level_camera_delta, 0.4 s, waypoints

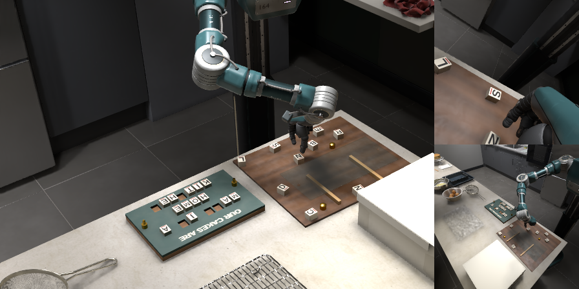R 157 1190 1695, -2 100 -2, -41 0 91, 20, tips 15 22 124, 16 71 126, 6 43 74, -10 41 66, -21 39 59. Base. Camera 1268, -4 57 82, 100 7 0

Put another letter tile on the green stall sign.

R513512510501501497501t500500500i500500500m500500500r500500500l500500500 B500500500
